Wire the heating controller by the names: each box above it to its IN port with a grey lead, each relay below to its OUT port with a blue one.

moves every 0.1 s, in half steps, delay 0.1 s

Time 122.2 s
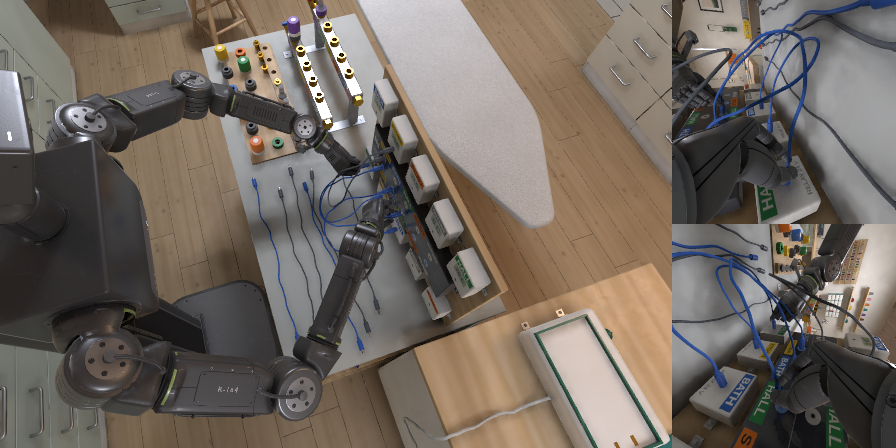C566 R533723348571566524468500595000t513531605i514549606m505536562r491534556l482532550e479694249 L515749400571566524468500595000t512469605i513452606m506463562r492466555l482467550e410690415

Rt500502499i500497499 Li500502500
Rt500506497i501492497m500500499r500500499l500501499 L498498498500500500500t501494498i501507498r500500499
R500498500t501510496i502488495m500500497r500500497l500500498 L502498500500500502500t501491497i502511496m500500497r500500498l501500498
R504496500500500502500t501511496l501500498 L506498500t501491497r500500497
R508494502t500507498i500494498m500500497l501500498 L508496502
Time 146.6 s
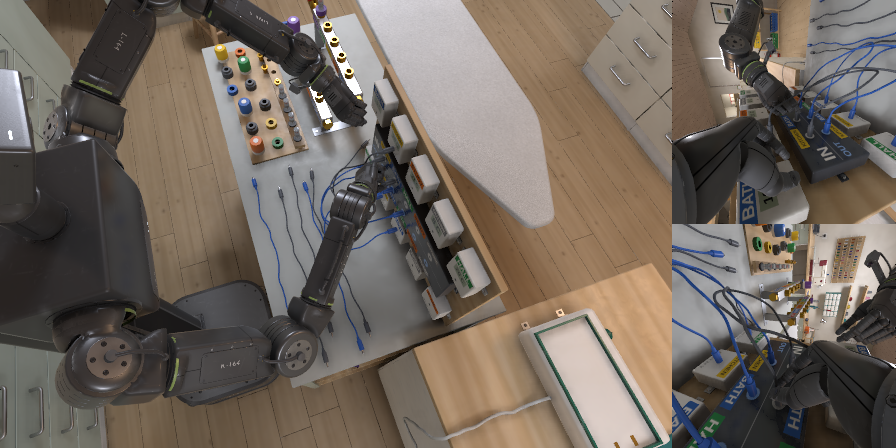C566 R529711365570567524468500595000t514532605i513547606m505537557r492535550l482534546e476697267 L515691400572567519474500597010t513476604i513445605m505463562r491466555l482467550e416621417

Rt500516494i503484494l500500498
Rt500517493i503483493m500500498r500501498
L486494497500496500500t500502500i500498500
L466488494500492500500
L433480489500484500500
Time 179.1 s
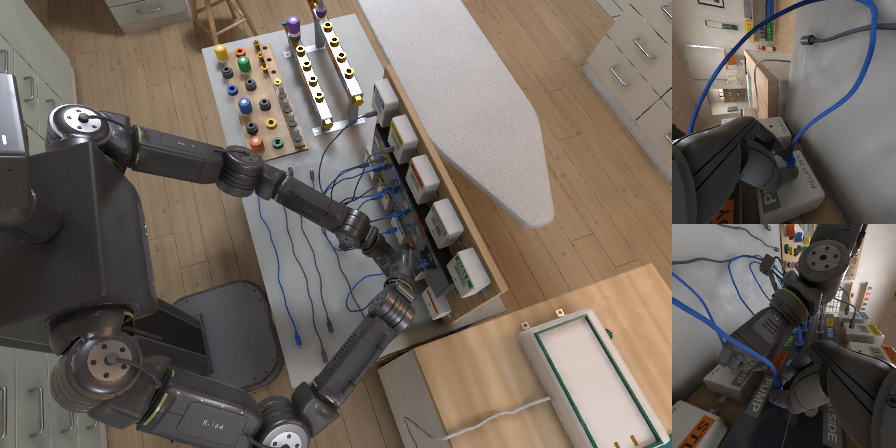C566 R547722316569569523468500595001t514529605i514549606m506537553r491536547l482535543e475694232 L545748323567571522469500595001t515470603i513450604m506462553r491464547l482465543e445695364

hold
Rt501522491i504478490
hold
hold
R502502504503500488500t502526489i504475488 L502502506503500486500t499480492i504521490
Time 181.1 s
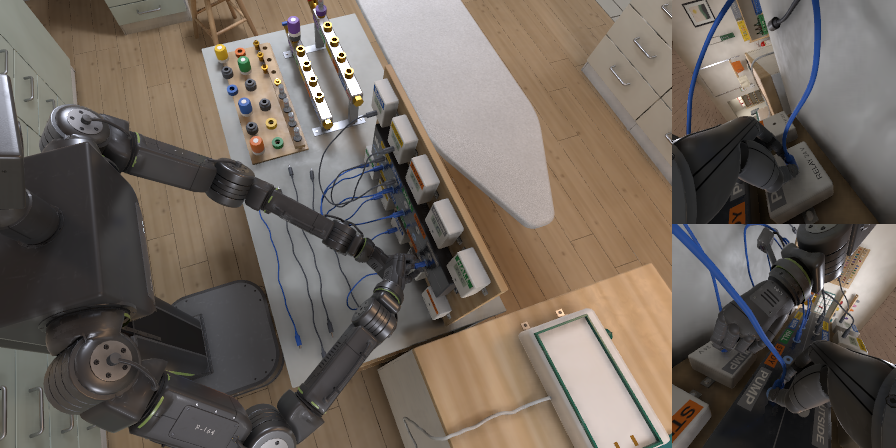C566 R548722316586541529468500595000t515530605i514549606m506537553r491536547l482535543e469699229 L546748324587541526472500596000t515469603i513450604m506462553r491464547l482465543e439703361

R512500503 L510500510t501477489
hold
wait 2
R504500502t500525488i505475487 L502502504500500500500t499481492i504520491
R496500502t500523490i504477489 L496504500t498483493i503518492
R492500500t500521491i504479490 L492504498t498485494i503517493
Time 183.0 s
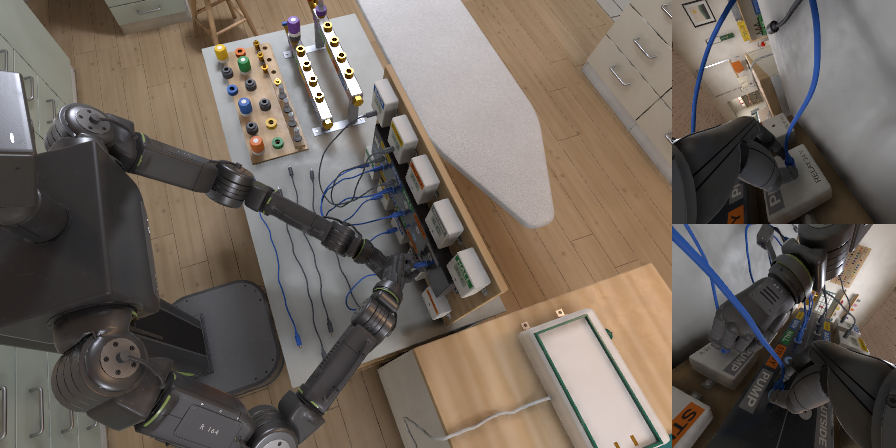C566 R548723316587541529469499595002t513529605i516550606m506537553r491536547l482535543e468700227 L546749323587541526472500596003t513471604i513449605m506462553r491464547l482465543e436706361

R480482493498500502500t500498500 L464474496500500502500t500502500i500498500e477516531
R474478491498500506500t500497500i500502500 L448464492498500506500t500503500i500497500e468520543
R465470486495500512500t500493500i499506499m500499503r500498502l500500502 L427458489497500512500t500505500i500497500m500499503r500502502l500501501e456526550
R457464478493500518500t500495499i498505499m500499506r500499503l500499503 L405454486495500518500i500497500m500501505r500502505l500502504
R447460470491500524500i498503499m500499506r500498506l500498505 L385458485493500522500t500503500m500500505r500501504l500501503
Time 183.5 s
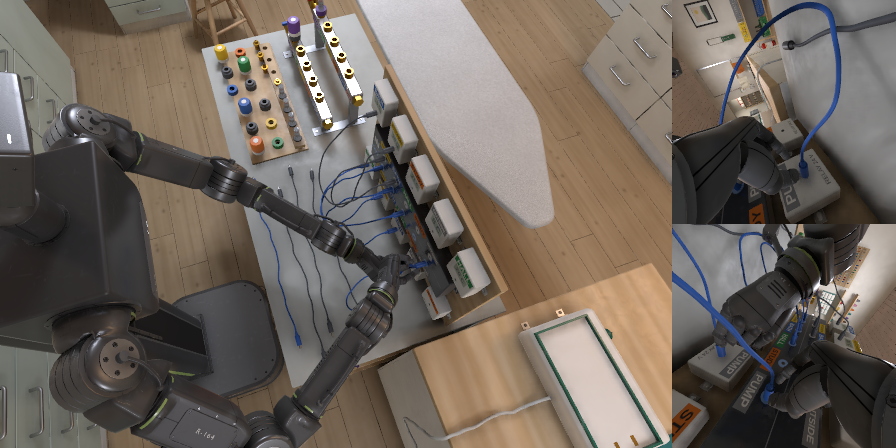C566 R544719314585544528469500595008t513525605i516554606m506537553r491536547l482535543e466700225 L538744322586544525472500596008t513474604i513446605m506462553r492465547l482465543e430710368

R440462465491500526500i498501500m500500505r500500504 L369466482491500526500m500503504r500500503l501501505
R438468459491500528500m500500504r500500502l500500503 L361472478491500528500m500501504r500500502
R440478451491500530500r500500502l501500501 L357476474491500530500l501500503
R445488444493508526500l501500501 L357478480493492526500r500500502e416540500
R449498438495522518500l501500501 L360480492495478518500m499500502l500500501
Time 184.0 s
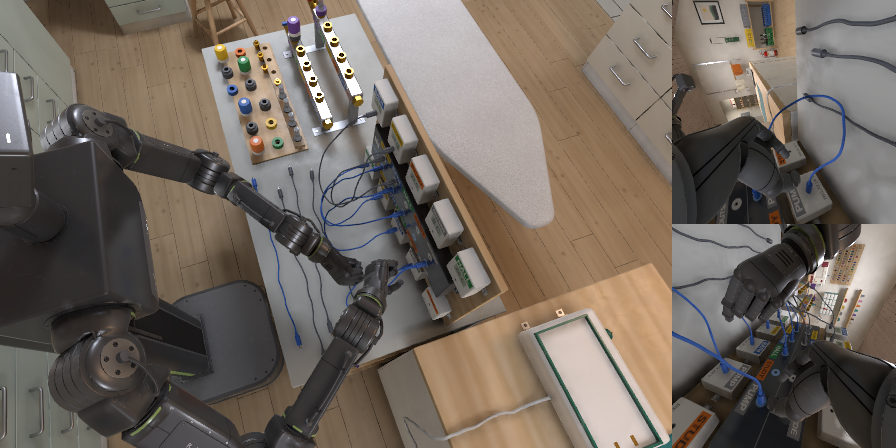C566 R533713307576560525469500595012t513522604i513557606m506536561r491535553l482533548e465695215 L512738317577560523472500596011t513477604i513444605m506464560r492466553l482467548e416716376

R455504436496534510500r500500502l500500501 L367482522496464510500r500500502l500500501
R457506432498542504500l500500501 L380484557498454504500
R463508432500544502500 L398490591500450502500
R467512431500546500500 L415496614500450500500r500500501
R473514431500546500500 L429500625500450500500
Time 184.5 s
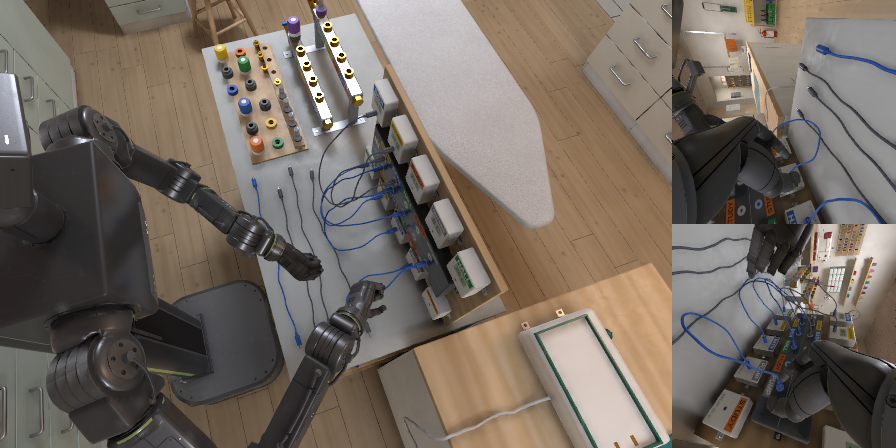C566 R524714293574567508490500599012t513522604i513557606m506536562r491534555l482533550e456693205 L486735323565567536451500587011t513477604i513444605m505464562r492466555l482467550e394724374

R475518431500546500500 L438502631502450500500
R477524431498546500500 L444502635502450500500
R481532433498548500500 L448504636502450500500
R488544444498548500500 L454504638502450500500
R498558462500548500500 L458506640502450500500
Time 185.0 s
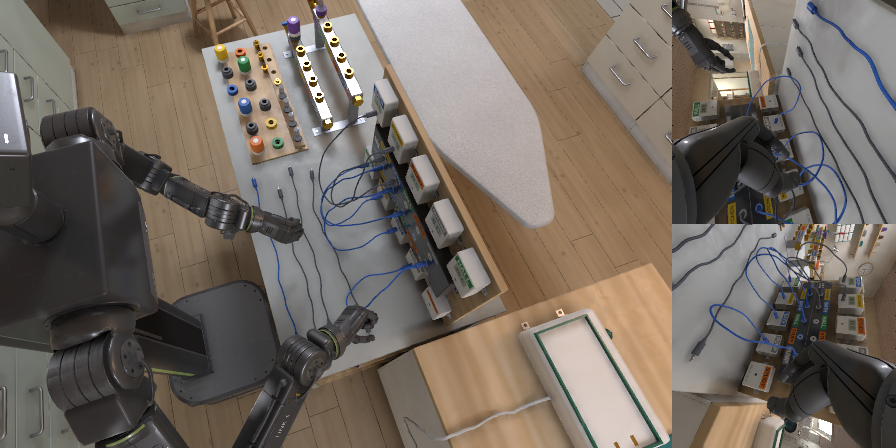C566 R519718278572567484522500598012t513522604i513557606m506536562r491534555l482533550e444697200 L473735349549567555425500566011t513477604i513444605m505464562r492466555l482467550e375723380

R507570484500548500500 L462506642502450500500
R516576505498548500500 L466508644502452500500
R515574525498546500500 L474508645502452500500
R512572542498546500500 L486508647502450500500
R504568552498546500500 L514510638502450500500
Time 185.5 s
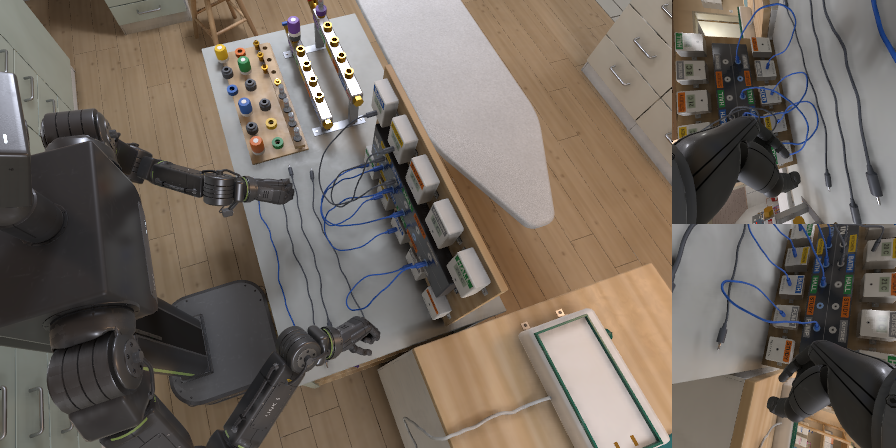C566 R521732273563567461553500585012t513522604i513557606m506536562r491534555l482533550e437711212 L465736378528567569407500538011t513477604i513444605m505464562r492466555l482467550e364719385

R499566560498546500500 L551516618502450500500
R495560562500544500500 L580528587500452500500
R493552560500542498500e482542629 L592546548500456500500
R488542555500534500500e479530611 L581558516500464500500
R488530543500522500500e484518583 L556560496502476500500
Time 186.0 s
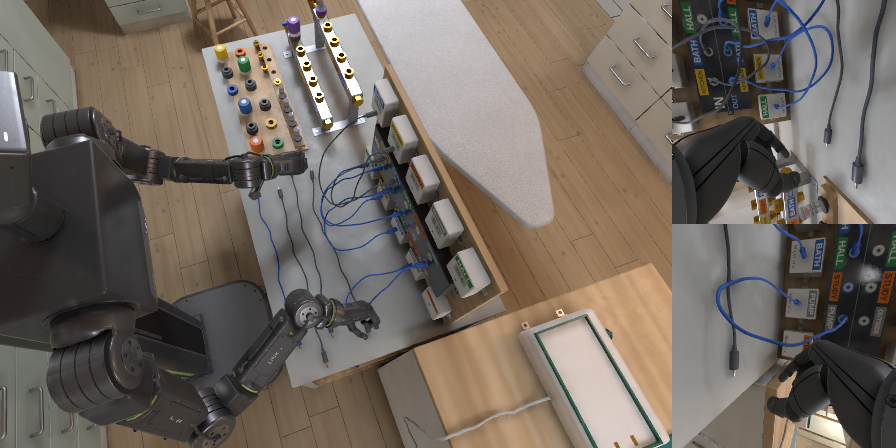C566 R521745283547567443577500564012t513522604i513557606m506536562r491534555l482533550e434724237 L474741400504567574400500505011t513477604i513444605m505464562r492466555l482467550e377723382

R487518531 L530548489
L512528489
L504512494
hold
hold
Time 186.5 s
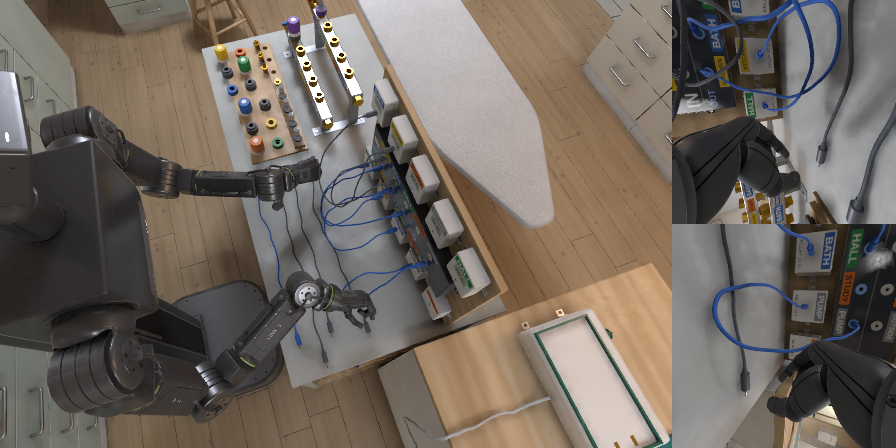C566 R519749289542567439583500556012t513522604i513557606m506536562r491534555l482533550e431726248 L481749399496566575400500494011t513477604i513444605m505464562r492466555l482467550e386725375

hold
hold
hold
R500500498
R500500496 L500500498
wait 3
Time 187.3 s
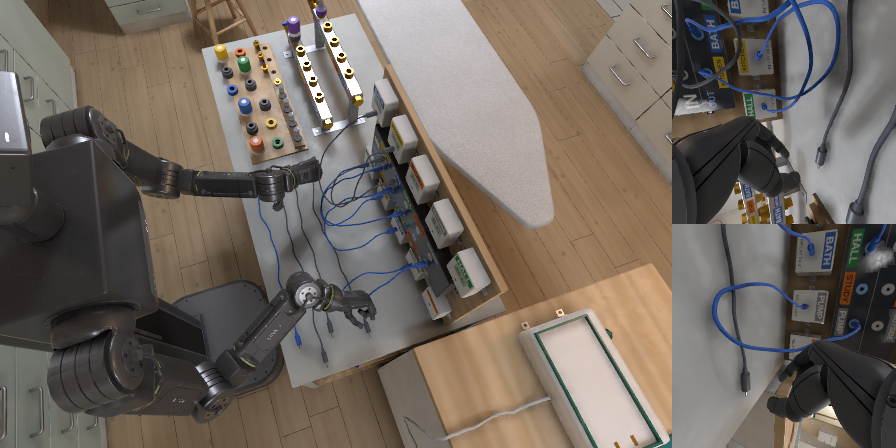C566 R519749289542567439583500556012t513522604i513557606m506536562r491534555l482533550e431726248 L482750399496566575400500494011t513477604i513444605m505464562r492466555l482467550e386725375

hold
R500510500500512498500 L498508500500498500500
R500520502498522498500 L500518500498496500500
R502530502498530500500 L500528500498494500500
R502532504498532500500 L500532500498492500500
R502532502500532500500 L500530500
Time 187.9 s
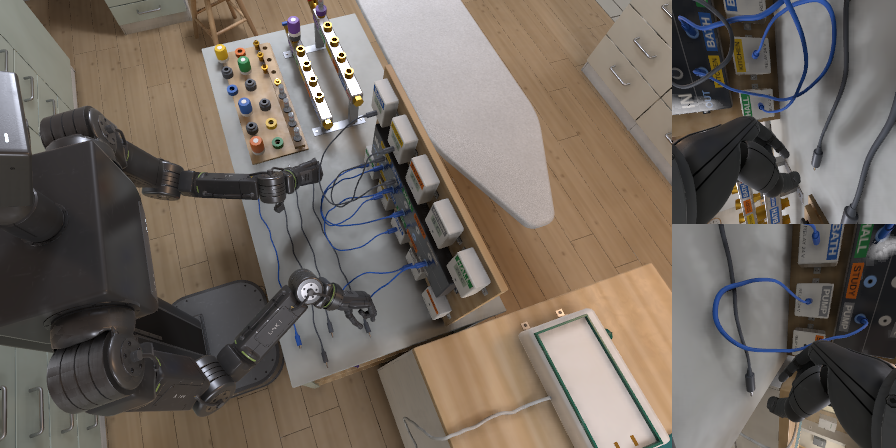C566 R519752289536567435588500548012t513522604i513557606m506536562r491534555l482533550e432726252 L482752399494567574400500492011t513477604i513444605m505464562r492466555l482467550e387725374

R502530502500530500500 L500528500500494500500
R500530500500522500500 L498530500500496500500
R500532500500514500500 L498532498
R500532500 L498532498
R500528500 L498526498
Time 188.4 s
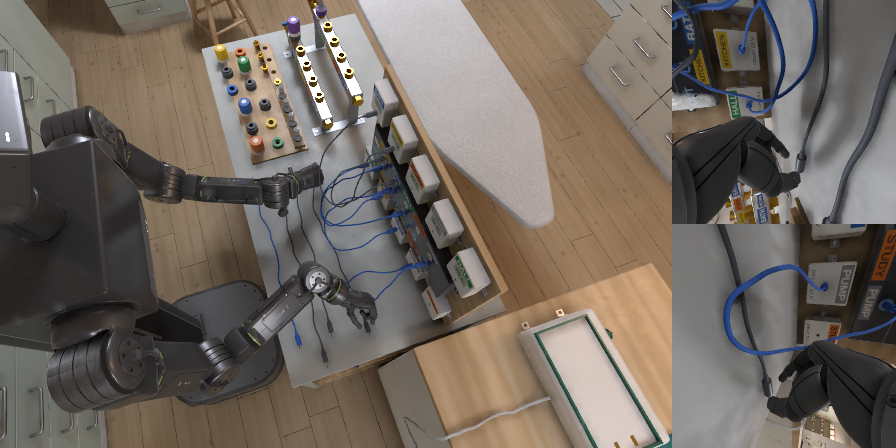C566 R520758289524567429595500532012t513522604i513557606m506536562r491534555l482533550e433726260 L482758400491567574401500489011t513477604i513444605m505464562r492466555l482467550e388726372

R498518500 L500516498
hold
hold
R498502498
Rt500500501 Lt500501500
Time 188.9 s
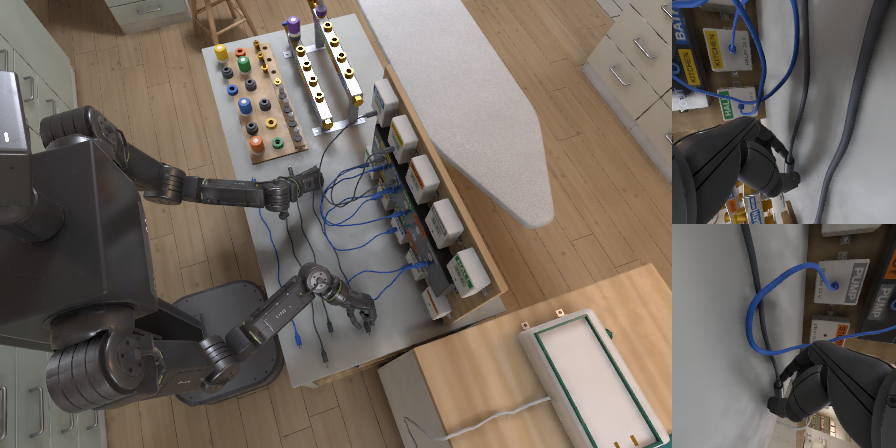C566 R520762289522566429595500530012t512522604i513557606m506536562r491534555l482533550e434725261 L482762399491567574401500489011t513477604i513444605m505464562r492466555l482467550e388726371

Ri500499500 Lt500501501
R500502498500500500500t500504500i500493499 Lt500497500i500504500
R500502498498500498500t501506500i501494500 L498500500502500500500t500496500
Rt501506500i501493500 Lt500495500i500504500
R498502498500500500500t501505500i501493500 Lt500496500i500505500
Rt501506500i501492500 Lt500496500i500505500
R498502498500500502500t500506500i501490499 Lt501496500i501506500
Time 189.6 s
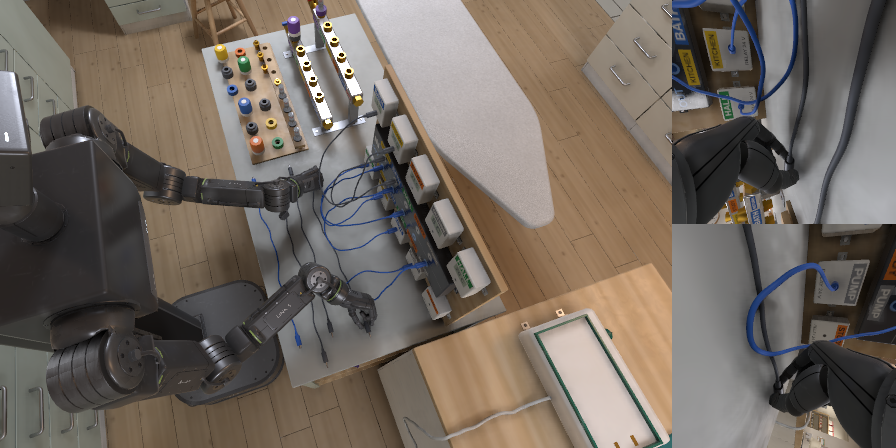C566 R520762289523566428595499530005t512527605i512554606m506536562r491534555l482533550e434725261 L482762400491567574401500489006t512473604i513447606m505464562r492466555l482467550e388726371

Rt501506500i502489499 Lt500496500i501507500
Rt501506498i502488497 Lt500498499i501506498
R496498498502500502500t502516495i504479493m500500498r500500498l500500498 L498494498498500500500t501490496i502513495m500500498r500500498l500500499
R496490498t503524490i505472488m500500497l501500498 L496482498t502482493i504520491m500500497l500500498
R492480496502498502500t503527489i504472487r500500498 L492462494498502500500i503517493r500500497l501500498
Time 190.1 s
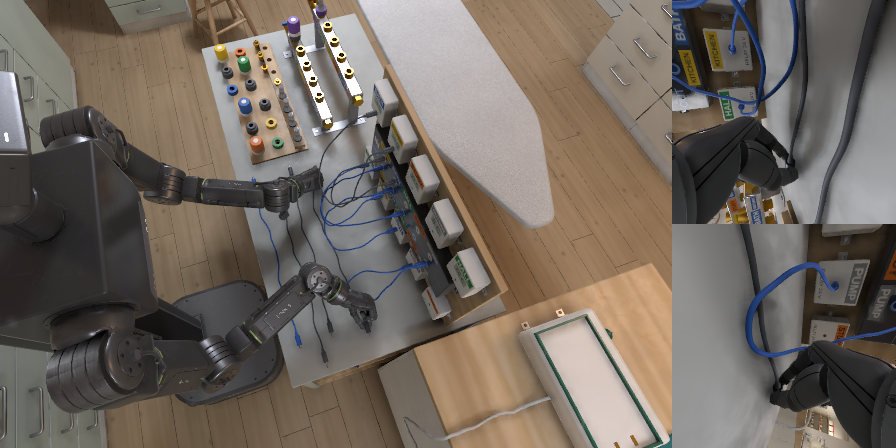C566 R520762289523566428595499530001t512528606i514548607m506536562r491534555l482533550e434725261 L482762399491567574401500489002t512472604i513451606m505464562r492466555l482467550e388726371

R490470496500492502500m500500497r500500498l501501498 L482446491500508500500t502488496i502510496m500500497l501500498
R482454495500482500500t506521493i502480492m500500497r500500498 L461438482500516500500t501490497i501508497r500500498l501499498e453494528
R468448491500470500500t506515496i501486495r500500498l500500498 L435442471500524500500m500500497r500500498
R451450488500462500500m500500497r500500498l500500498 L414452454500532500500t501489496i502511496r500500498l500500498
R437458485500456500500t507518495i503483494r500500498 L399466436500538500500t501487495i502513495m500500497r500500498l500500498
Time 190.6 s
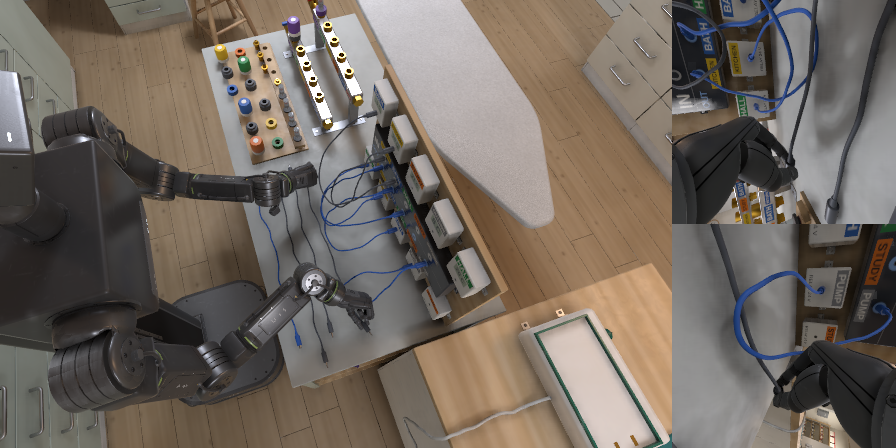C566 R518756289528567431593500538001t507528605i513546606m506536557r492534552l482534547e431726257 L477753397497567574400500496002t513471604i513450605m505464558r492466552l483466547e381725375

R427470483500454500500t506521493i503481493m500500498r500500498l500500498 L410468418500540500500t502485494i503515494r500500498
R421480483500452500500t507523492i504479491m500501498r500500498e426494411 L436462403500540500500t502483494i503517493m500500498r500500498l500500498
R421480483500452500500t506525491i503478490r500501498l500501498e430488411 L469454391500540500500t502481493i503519492m500500498r500499498
R427470485500452500500t507527490i503476489r500501498 L499450388500542502500t502480492i503520491l500499499
R441454489500452500500t508528489i504475488m500501499 L521448385500542500500m500499498l500499499
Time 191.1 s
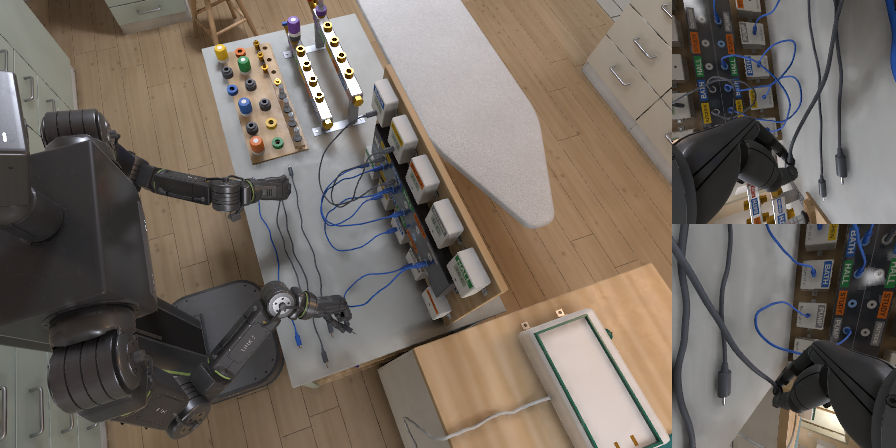C566 R504749286549567444576500565001t507528605i515546606m506537553r492534549l482534544e418726239 L463745381517567572403500523001t513470604i515451606m505463555r492466549l482466544e363721379

R460438494500452500500r500501499l500501499 L533450384500542500500t505482492i499520490r500499499
R482428497500452500500 L537454384500542500500
R500424500500452500500 L539456382500542500500
R514424503500452502500 L541460382500542500500t507481492i504519492r499499499l500499500
R524424505500452502500 L543462382498542500500
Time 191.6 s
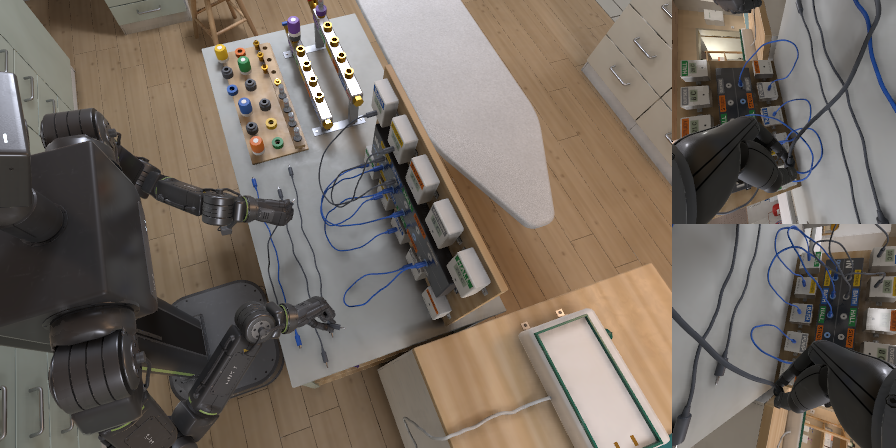C566 R497737285565567463550500587001t505528605i514545606m506538553r492536547l482535542e418720220 L469735357536567564413500550002t512471604i513451605m505462553r492465547l482465543e371724376

R530424509500452500500 L543462382498542500500
R534428510500452500500 L545460382498542500500t501480492
R539430514500452500500 L547456386500544500500
R543434516500452500500 L551450392500544500500
R547438520500452500500t511528489 L558440403498544498500
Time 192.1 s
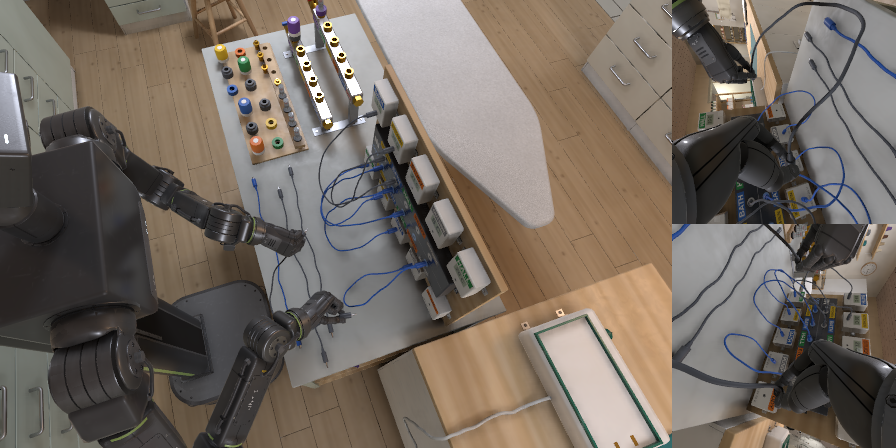C566 R503723288573567487518500598001t505528605i514545606m506538553r492536547l482535542e436708207 L479727333553568551431499572001t516470604i513451605m505462553r491464547l482464543e387727369

R553442522502452502500 L562428415498542498500e620476489
R557444523502452502500 L569416433498542498500e639454518
R559448525502452502500 L574406453498542500500t499481492i504520491e654428551
R561450529502458500500t512528489 L577398475498538500500e657402575
R564454535502468500500 L578392495498530500500e648380582
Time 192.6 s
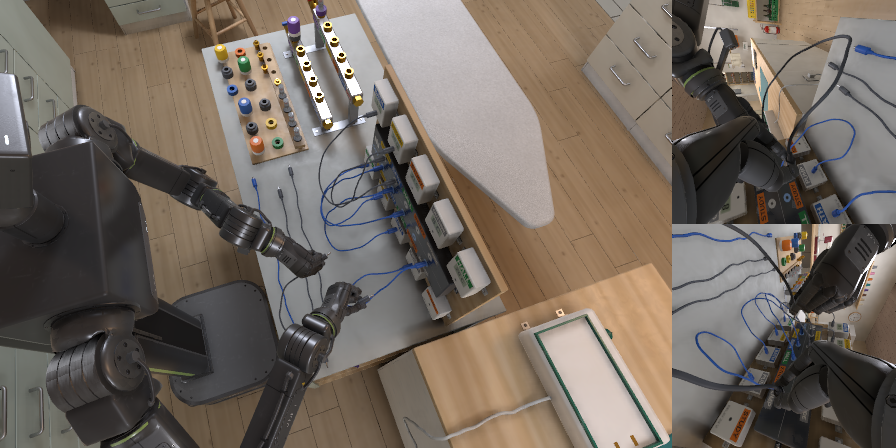C566 R514712294573568512483501599001t505528605i514545606m506538553r492536547l482535542e453692202 L492713316566567534455500589001t515470604i513451605m505462553r491464547l482464543e412721369

R564460541502480498500 L580388508500520500500e633366576
R564468545 L583388516e617356567
R560482549 L591396520e598354552
R556502554500498500500 L601408522e582362534
R552516554 L611438519e561388515
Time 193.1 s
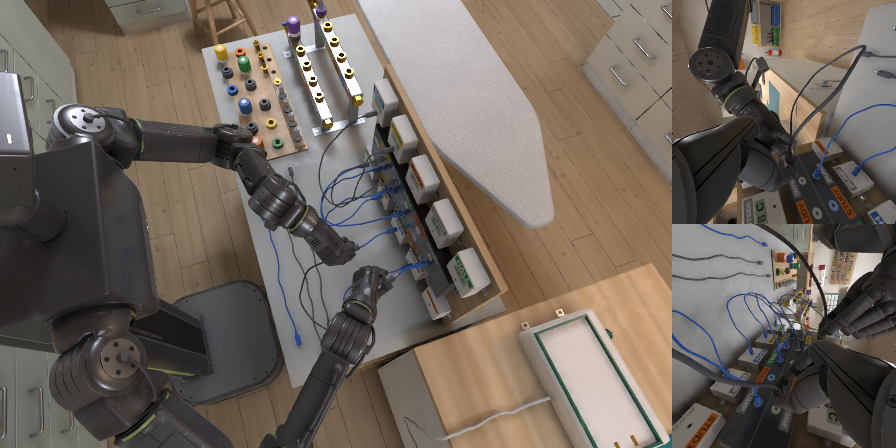C566 R527705302570567523469500595001t505528605i514545606m506538553r492536547l482535542e465690211 L509692316570567524468499595001t514470604i513451605m505462553r491464547l482464543e438695384

R550526552 L615476517e544426492
R550526544 L609508515
R546524534t513528489 L597524516
R539518524 L577526515
R529514519 L559522513
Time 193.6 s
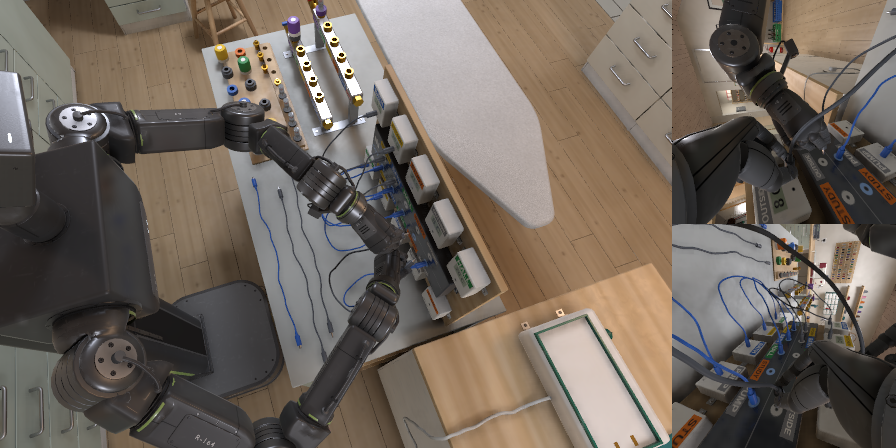C566 R538710312570567524468500595001t505528605i514545606m506538553r492536547l482535542e471693223 L532687319569568524468499595001t513470604i513451605m505462553r491464547l482464543e448679383

R519508513t512525491i504479491 L538514510
R508504508t511519494i502485494
Rt511517495i502487495 L506502502t500484495i503518493
Rt508517495 Lt499491497i502512496
Rt503516495 Lt500492498i502509497
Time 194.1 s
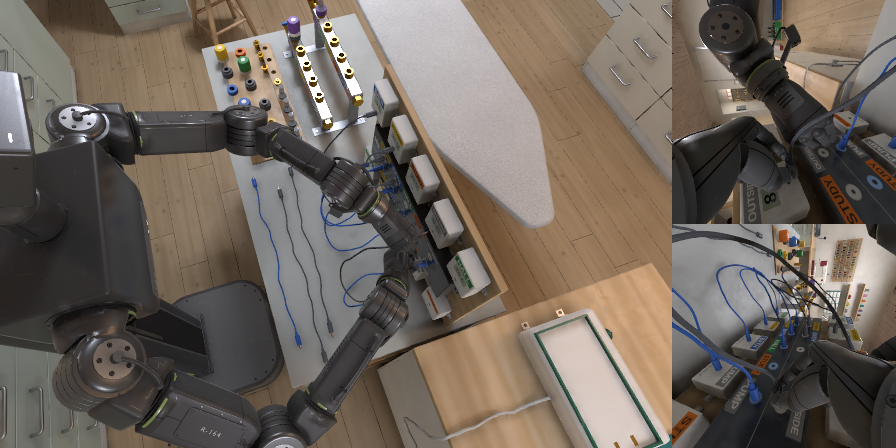C566 R543712314570567524468500595002t510527606i513547606m506538553r492536547l482535542e473694227 L540690321570568524468500595001t513470604i513451605m505462553r491464547l482464543e449678380

Rt499516495i503484494
hold
Lt502490497i501509497
R496498502 L496498502
R496498504 L496498504
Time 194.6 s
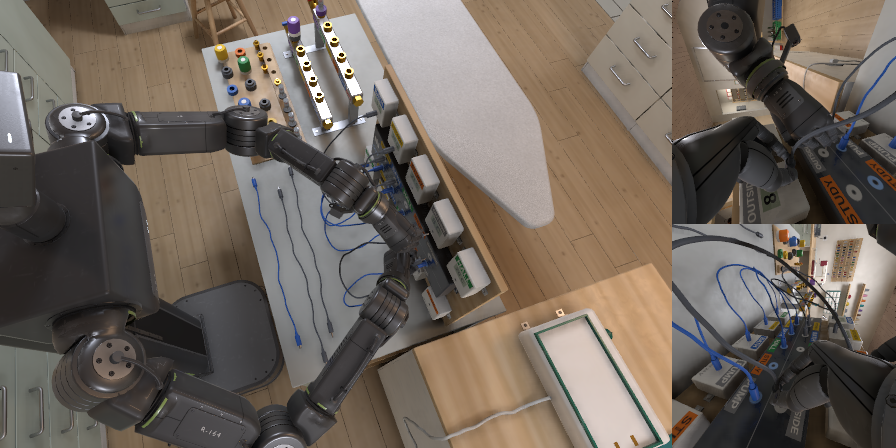C566 R543712314570567524468500595002t511528606i515548607m506538553r492536547l482535542e473694228 L540691321570568524468500595002t512472604i514451605m505462553r491464547l482464543e449678380

hold
hold
hold
Rt502515496i501483494 L496498500
hold
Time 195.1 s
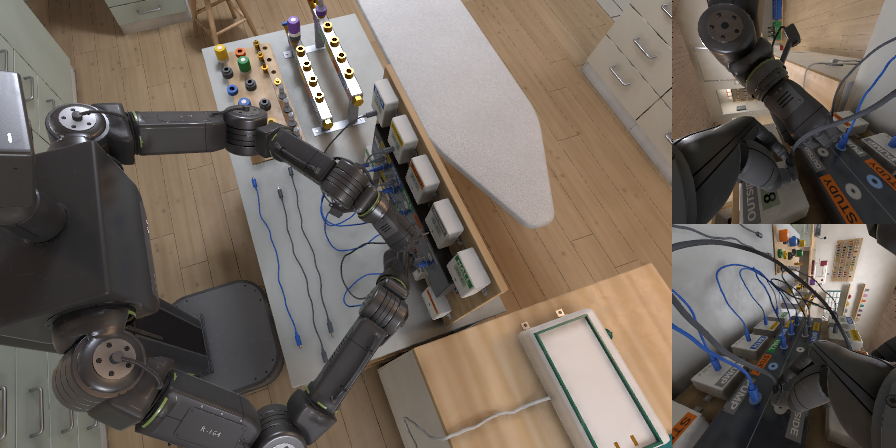C566 R543712314570567523468500595002t509528605i515547607m506538553r492536547l482535542e473694228 L540691321570568524468500595002t512471604i514451605m505462553r491464547l482464543e449679380

hold
hold
Rt504518495i502486495
hold
hold
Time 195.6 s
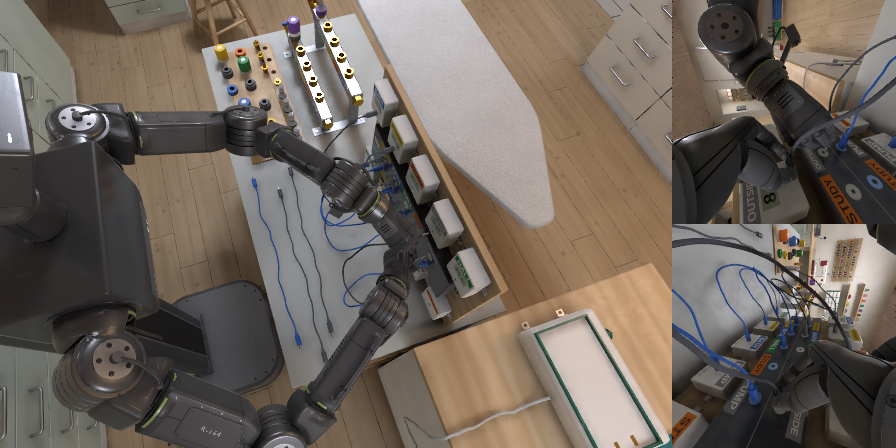C566 R543712314570567524468500595003t507526606i514545606m506538553r492536547l482535542e473694228 L540691321570568524468500595002t512471604i514451605m505462553r491464547l482464543e449679380

hold
Lt503490497i501508497
hold
R496496500500504500500
R496496502500512498500
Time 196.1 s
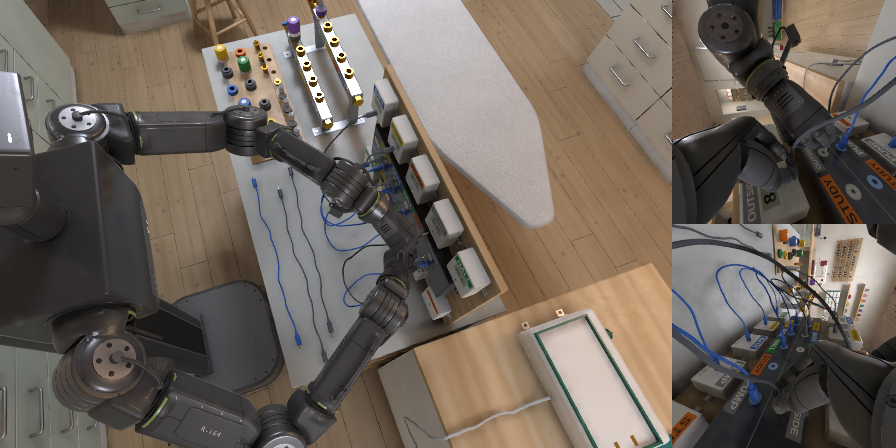C566 R543712314570567524468500595002t507526606i514545606m506538553r492536547l482535542e473694228 L540691321570568524468500595003t513471604i514451605m505462553r491464547l482464543e449679380

R494496502502520496500
R494496504502526496500
R494496504502524496500
hold
R496496502500508498500
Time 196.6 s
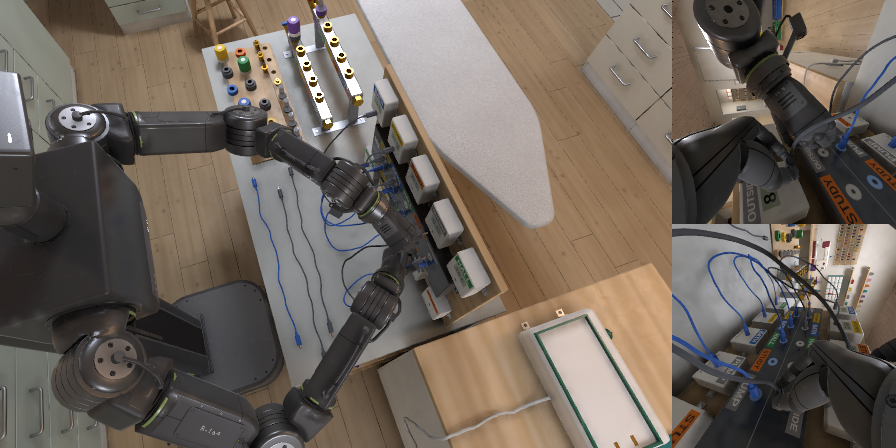C566 R543711314574566515480500598002t506526606i514545606m506538553r492536547l482535542e472696228 L540691321570568524468500595002t514471604i513450605m505462553r491464547l482464543e449679380

hold
hold
hold
R498500502 L500500502
R502500504 L506500504
